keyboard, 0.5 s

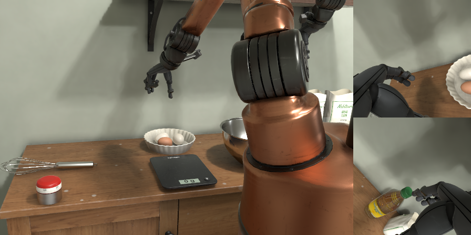R 437 114 1199, 0 100 0, -26 0 96, 81, tips 13 -10 103, 18 89 104, 3 90 105, -11 90 102. L -45 237 1061, 5 99 14, 80 5 -60, 70, tips 13 2 105, 20 -81 105, 5 -81 105, -9 -34 55. Camera 1280, 1 29 96, 100 -3 0

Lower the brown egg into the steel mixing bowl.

L> d8 f58 w39 i3 q19 l2 x1
